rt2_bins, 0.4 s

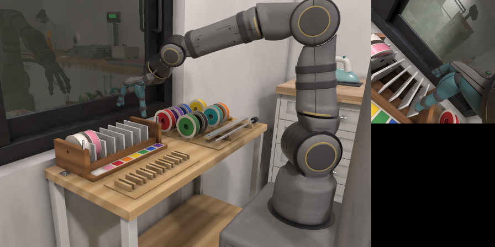R 524 82 107, 20 0 -98, 98 2 20, 80, tips 13 -7 104, 17 85 105, 3 86 105. Base. Camera -76 667 322, 55 -78 -30, -81 -58 2

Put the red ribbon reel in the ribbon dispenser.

0 135 54 128 127 151 133 0 128 128 128 128 128 128 128 128 128 128 128 128
